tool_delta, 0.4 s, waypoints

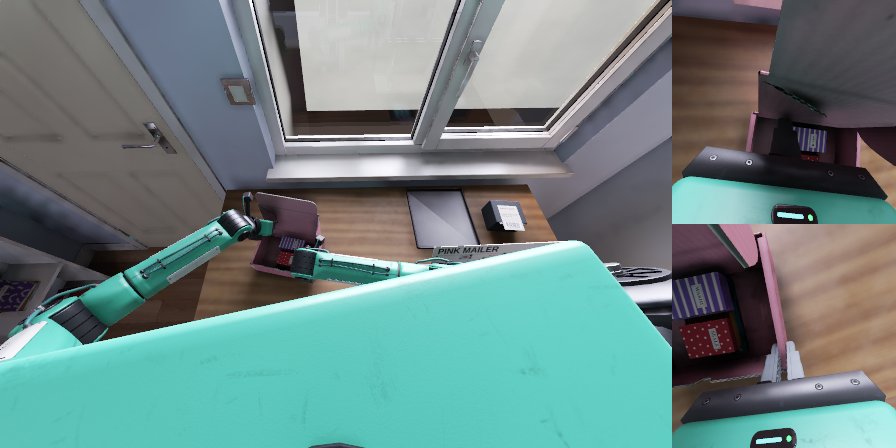R -77 830 275, 4 98 21, 98 0 -20, 9. L -235 757 423, 23 85 47, 96 -13 -23, 0. Base. Head -12 60. Camera 889, 0 87 50, 100 0 0

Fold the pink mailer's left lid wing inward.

R500500501501500499491 L494495497494500499500 B500500500
